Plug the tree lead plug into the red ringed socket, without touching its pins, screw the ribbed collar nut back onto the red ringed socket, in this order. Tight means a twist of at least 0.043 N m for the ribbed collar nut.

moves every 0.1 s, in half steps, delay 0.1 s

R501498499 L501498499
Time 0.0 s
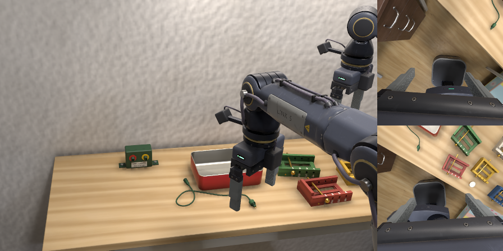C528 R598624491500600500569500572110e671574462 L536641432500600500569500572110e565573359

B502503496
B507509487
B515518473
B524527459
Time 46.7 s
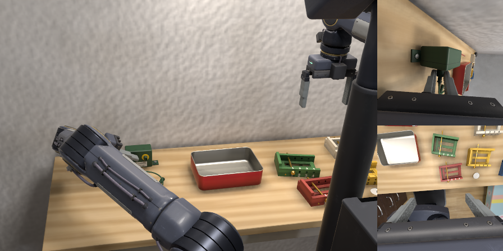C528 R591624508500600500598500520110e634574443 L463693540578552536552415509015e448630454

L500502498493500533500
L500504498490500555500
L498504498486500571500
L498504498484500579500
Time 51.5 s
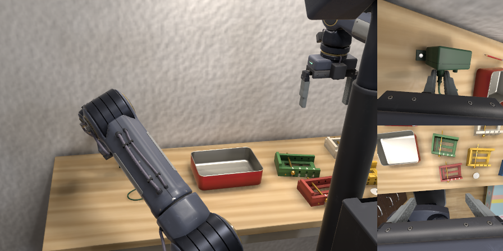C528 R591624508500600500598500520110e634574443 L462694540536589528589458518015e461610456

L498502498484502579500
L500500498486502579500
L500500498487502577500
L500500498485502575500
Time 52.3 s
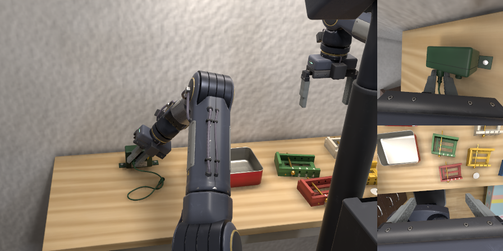C528 R591624509500600500598500520110e634574443 L460694540432573508573566515015e514603473

L506498501491502545500
L506498501495502521500
hold
hold
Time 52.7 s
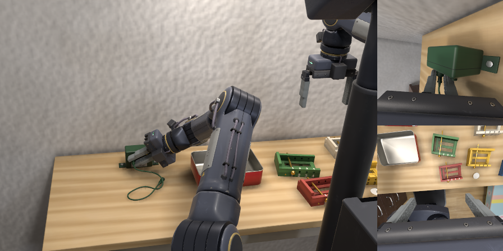C528 R591624509500600500598500520110e634574443 L460693540415552505552585510015e531615478

L508500501500500500510
L508500501500500500508
hold
hold
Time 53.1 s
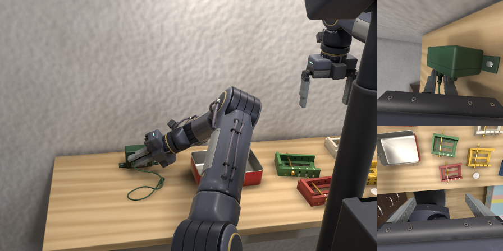C528 R591624508500600500598500520110e634574443 L460693540414551504551585510015e531616478

hold
hold
L500500498503500496500
L500500498505500481500
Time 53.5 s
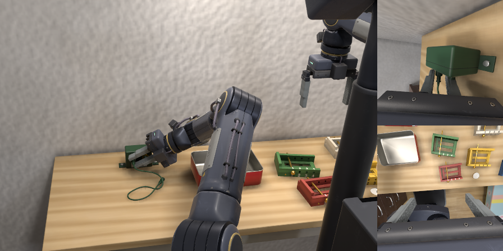C528 R591624508500600500598500520110e634574443 L461693540414552505552585510023e531615478

L500502498508500461500
L500504498511500437500
L502504498514500417500
L504502499517500410500
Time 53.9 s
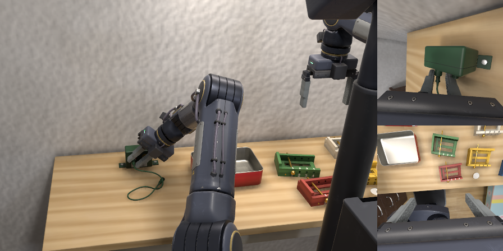C528 R591624509500600500598500520110e634574443 L461694540436576509577562514024e520606474

L504500499518500408500
L506500499518500406500
L506498501518500404500
L506498501518500404500
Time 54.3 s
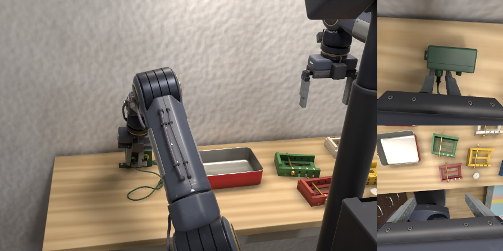C528 R591624508500600500598500520110e634574443 L462695540494598520598502519023e485598463

L504496499518500404500
L506496499518500406500
L506496499518500408500
L504496499515500423500
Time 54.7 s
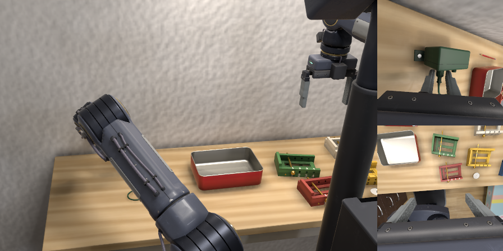C528 R591624508500600500598500520110e634574443 L463694540555578531578439515023e458613456

L503498496513500441495
L503498496507500467500
hold
L504498499
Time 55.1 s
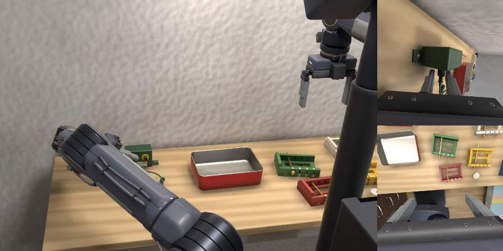C528 R591624508500600500598500520110e634574443 L463693540577552536552415510023e448630454

hold
L502498498500500500495
hold
L500500498500500500495
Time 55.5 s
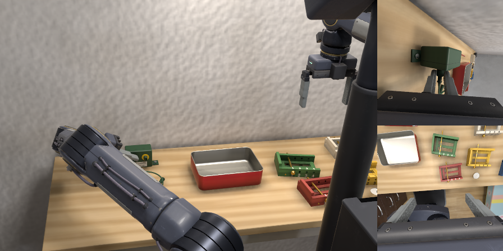C528 R591624508500600500598500520110e634574443 L463693540578551536552415510015e448630454

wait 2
L500500498499500504500
L500502498495500518500
L500502498493500533500
L500504498490500555500
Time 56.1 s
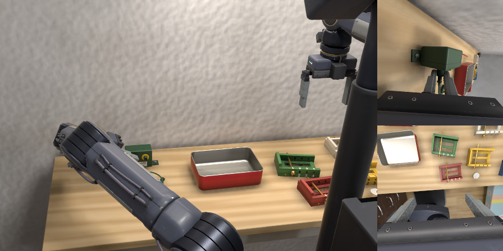C528 R591624508500600500598500520110e634574443 L463693540574558535558419511015e449628454

L500504498486500571500
L498504498485500577500
L498502498485502577500
L498502498485502577500
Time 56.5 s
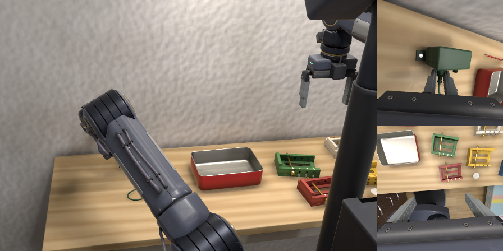C528 R591624508500600500598500520110e634574443 L462694540535589528589459518015e461610456

L498500498487502577500
L500500498487502575500
L500500498485502577500
L500500498484502579500
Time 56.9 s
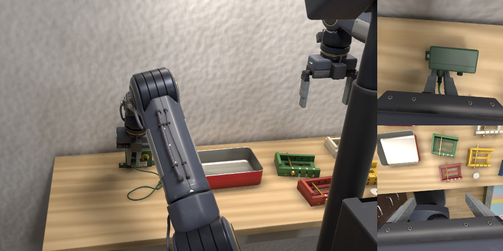C528 R591624508500600500598500520110e634574444 L461694540482597518597515519015e484598462

L500498498485502577500
L502498498485500577500
L502496498485500575500
L504496499489502563500
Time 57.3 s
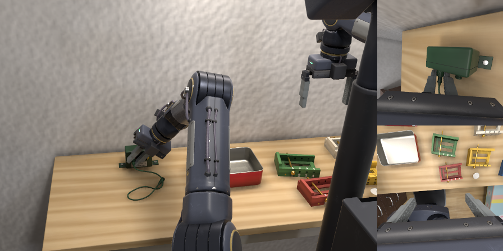C528 R591624509500600500598500520110e634574443 L460694540432573507573567515015e514603473

L506496501492502543510
L506498501496502524508
hold
L508500499
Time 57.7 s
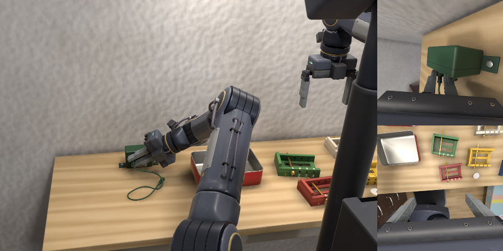C528 R591624508500600500598500520110e634574443 L460693540414551505551585510015e530615478

hold
hold
L500500498501498496500
L500502498503498480500
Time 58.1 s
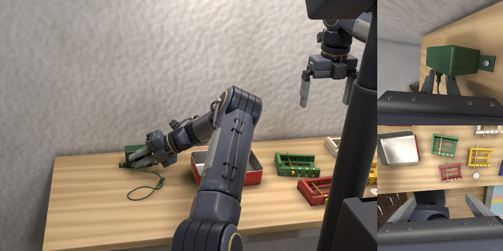C528 R591624508500600500598500520110e634574443 L461693540415552506552585510023e531615478

L500502498506500460500
L500504498511500437500
L502504498516500417500
L504504499517500410500
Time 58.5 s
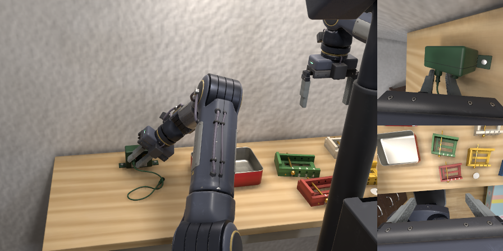C528 R591624508500600500598500520110e634574443 L461694540436577509577562515024e519606474

L504502499518500408500
L506500501518500406500
L506496501518500406500
L506496499518500406500
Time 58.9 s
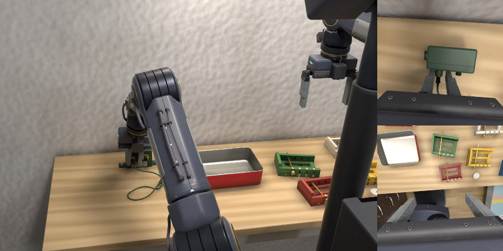C528 R591624508500600500598500520110e634574443 L462695540495598520598501519023e485598463

L506496499518500406500
L506498499518500406500
L504496499518500408500
L502496498516500421500
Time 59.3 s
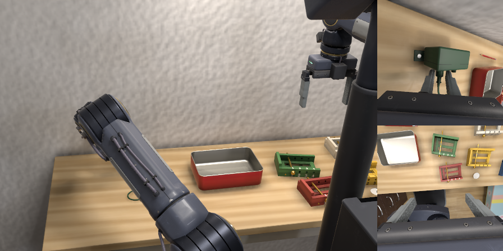C528 R591624508500600500598500520110e634574443 L463694540555577532578439516023e459612456

L502496498512500443500
L505498497507500469500
hold
L504498499501502496500
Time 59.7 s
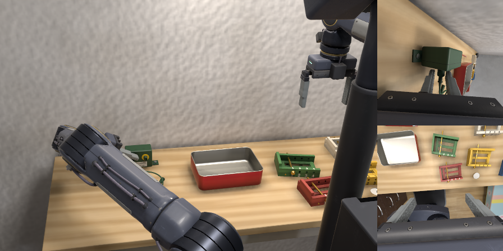C528 R591624508500600500598500520110e634574443 L463693540577552537553416510023e448630454

hold
L502500498500500500500
hold
hold
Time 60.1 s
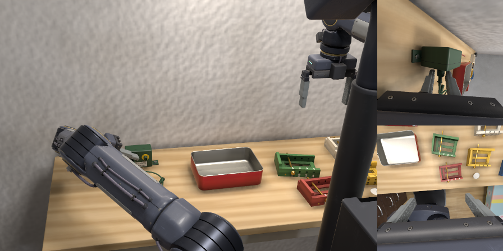C528 R591624508500600500598500520110e634574443 L463693540578552536552415510023e448631454

L500498498500500500493
hold
hold
hold
L500500498500500500494
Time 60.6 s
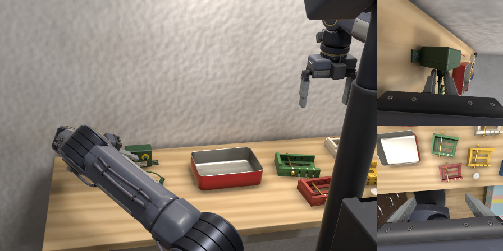C528 R591624508500600500598500520110e634574443 L463693540578552536552415510016e448630454

hold
L500500498499500504494
L500502498497500518500
L500502498493500533500
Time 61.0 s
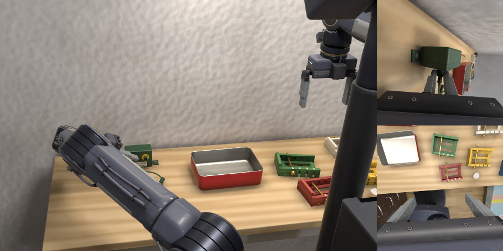C528 R591624508500600500598500520110e634574443 L463693540577553536553416510015e448630454

L500504498488500555500
L500504498486500569500
L500504498485500577500
L500504498486502579500
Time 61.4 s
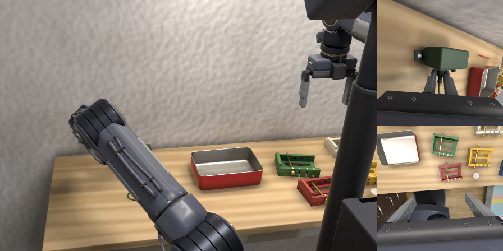C528 R591624508500600500598500520110e634574443 L463694540548582530582446517015e456615455

L500504498486502579500
L500502498485502577500
L500502498485502577500
L500500498485502575500
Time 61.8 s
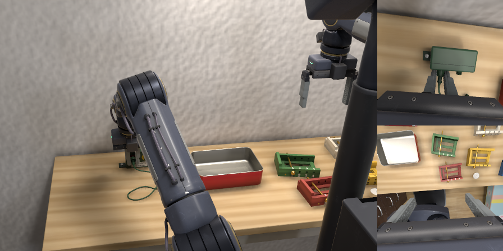C528 R591624508500600500598500520110e634574444 L461694540495598520598501519015e478600460

L500500498485502577500
L500500498485500575500
L500500498484500579500
L502498498485502577500
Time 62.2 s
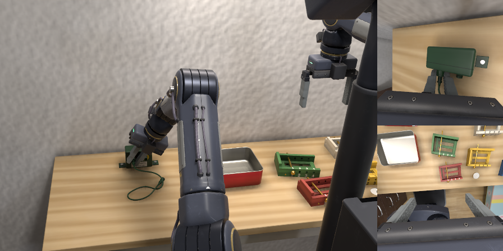C528 R591624508500600500598500520110e634574444 L460694540443581510582555516015e506600470

L504498499489502561500
L506498499492502543510
L506498499495500523508
hold
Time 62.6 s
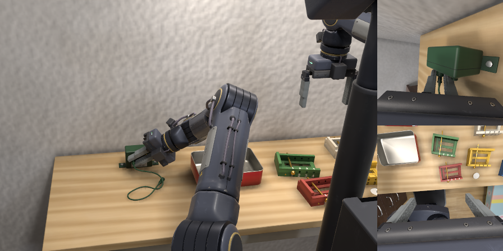C528 R591624509500600500598500520110e634574443 L460693540415553505553584510015e529613477

L506500499500500500500
L502502498501500496500
L502502498505500482500
L500502498507500465500
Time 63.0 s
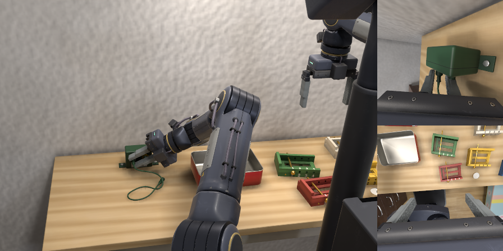C528 R591624508500600500598500520110e634574443 L461693540415553505553584510023e530615478

L500502498510500443500
L502504498513500427500
L502504498516500417500
L504502499517500416500
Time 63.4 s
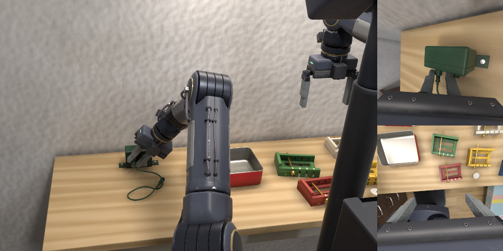C528 R591624508500600500598500520110e634574443 L461694540445583510583554516024e514603472

L504500501516500417500
L504498501514500417500
L504498499516500415500
L506498499516500417500
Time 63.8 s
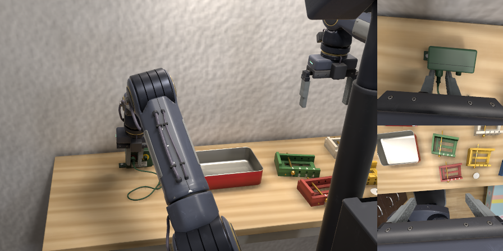C528 R591624508500600500598500520110e634574443 L462694540498598520598498519023e483599462

L504496499514500431500
L502496498510500447493
L504498499506500471500
L502500498
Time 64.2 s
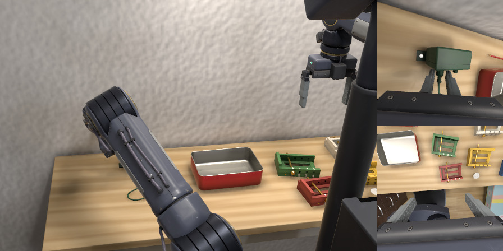C528 R591624508500600500598500520110e634574443 L462694540539587529588455517022e463608456

L504498499500500498493
hold
L502498498
L502498498500500502500
L502500498498500514500
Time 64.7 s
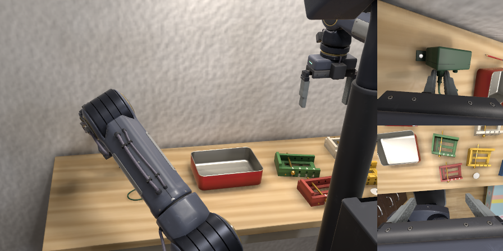C528 R591624508500600500598500520110e634574443 L462694540541586529587453517015e461610456

L502500498494500527500
L500502498489502545500
L500502498488502557500
L500502498489500563500
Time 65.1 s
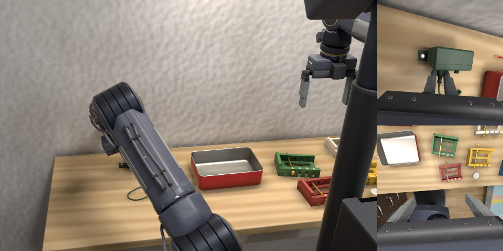C528 R591624508500600500598500520110e634574443 L462694540524594526594471519015e468604458

L500502498488502565500
L501500496488502565500
L503500496487502563500
L503500496487502563500
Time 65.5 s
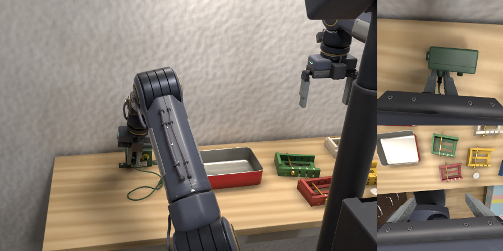C528 R591624508500600500598500520110e634574443 L461694540478596517596518519015e489598464

L502500498487502563500
L502498498490500551500
L504498499492500537500e579532526
L506500499495502519500
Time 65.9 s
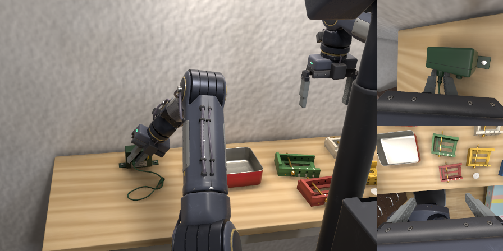C528 R591624509500600500598500520110e634574443 L460694540439579509579559516015e512602472

L506500499
hold
hold
L506500499500500498510
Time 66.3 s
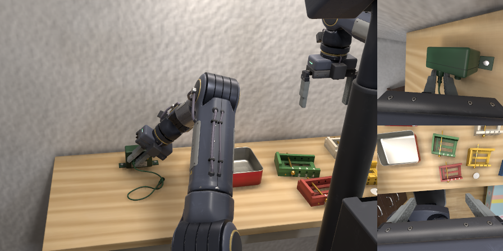C528 R591624508500600500598500520110e634574443 L460694540433573508574566514015e518605474

L506500499500500498508
hold
hold
hold
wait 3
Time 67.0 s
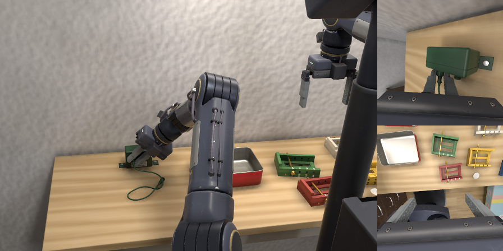C528 R591624508500600500598500520110e634574443 L460693540433573508574566515020e518604474

L506502501501502490500
L502502500506500473500
L502502498510500447500
L504502499515500423500
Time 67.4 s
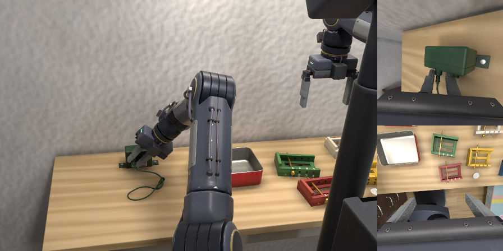C528 R591624509500600500598500520110e634574443 L461694540440579509579559515024e513602472

L504502499517500410500
L504500501518500408500
L506498501518500406500
L506496499518500404500
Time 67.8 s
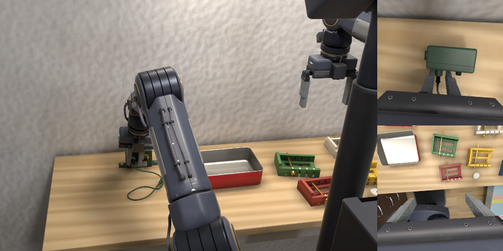C528 R591624508500600500598500520110e634574443 L462695540493598519598504519023e482599462

L504496499519500402500
L504496501520500402500
L502496498519500412500
L502494498514500429500
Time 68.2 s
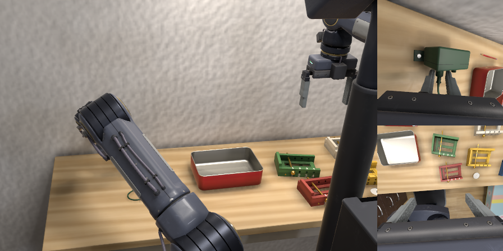C528 R591624508500600500598500520110e634574443 L463694541554578531578439515023e456615455

L503496496509500453493
hold
hold
hold
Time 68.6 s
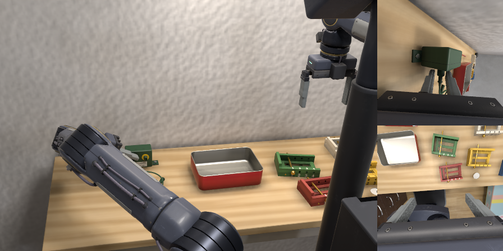C528 R591624508500600500598500520110e634574443 L463693540577552536552415510023e448630454

L502500498500500500494
hold
L500502498500500500494
hold
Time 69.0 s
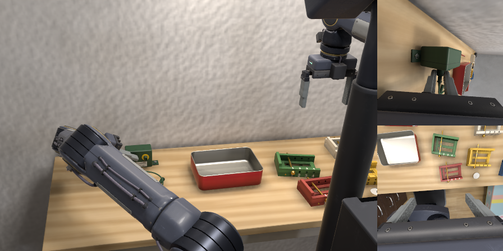C528 R591624508500600500598500520110e634574443 L463693540578551536552415510015e448630454

L500502498497500510500
L500502498494500525500
L502504498491500545500
L500504498487500563500
L500506498485500575500
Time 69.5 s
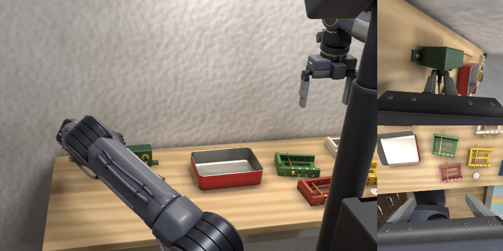C528 R591624508500600500598500520110e634574443 L463693540568565535565425512015e451622454

L500504498485500577500
L500504498485502577500
L500504498484502579500
L500502498486502579500
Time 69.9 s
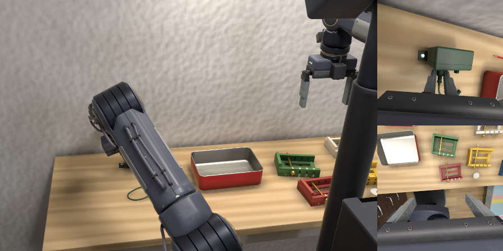C528 R591624508500600500598500520110e634574444 L462694540523594525594472519015e468604458

L500502498487502577500
L500502498485502577500
L500500498485502575500
L500500498485502575500
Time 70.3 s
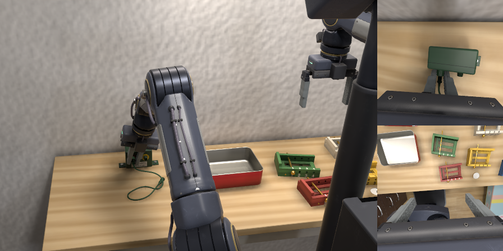C528 R591624508500600500598500520110e634574444 L461694540467593515594530519015e495598466

L502500498485502577500
L502498498486500571500
L504498499490502553500
L506500499495500534510
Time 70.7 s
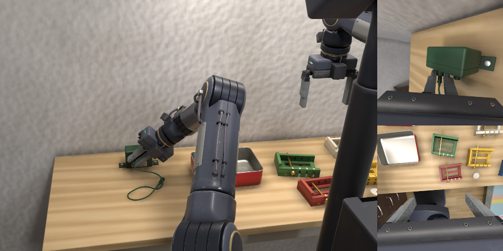C528 R591624509500600500598500520110e634574443 L460693540423564506564576512015e524609476

L506500499498500516508
hold
hold
hold
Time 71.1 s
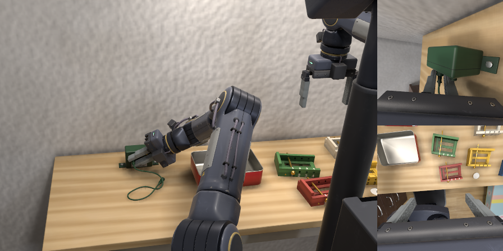C528 R591624508500600500598500520110e634574443 L460693540414551505552585511023e531615478

hold
L500500500501500490500
L500500498503500476500
L500502498509500455500
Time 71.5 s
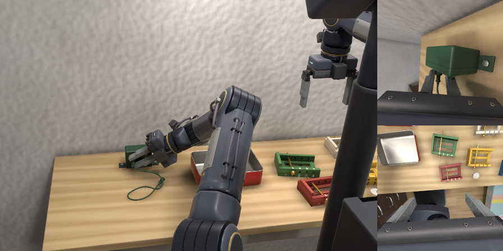C528 R591624508500600500598500520110e634574443 L461693540416553505554584510023e530614478

L502504498512500433500
L502504498516500419500
L504502499516500417500
L504500499516500419500
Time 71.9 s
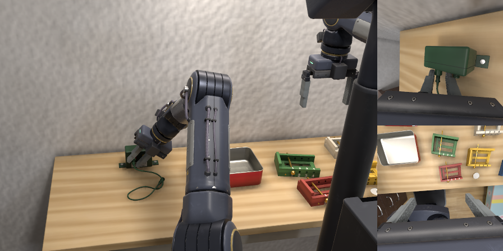C528 R591624508500600500598500520110e634574443 L461694540445583511583553516023e509601471

L504498501516500417500
L504498501514500417500
L504498499514500417500
L504496499515500425500
